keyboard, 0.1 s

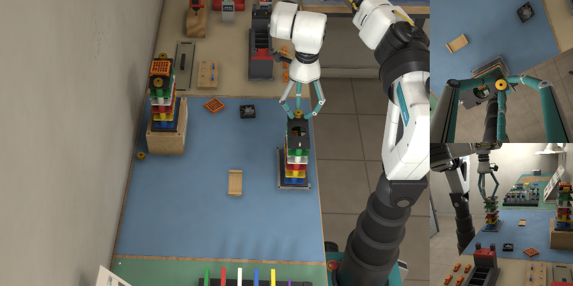R 214 1086 1048, 0 100 0, 88 0 48, 32, tips 0 -22 199, 19 11 200, -20 11 200. Base. Camera 1283, -2 76 65, 100 2 0

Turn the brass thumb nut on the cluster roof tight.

> q12
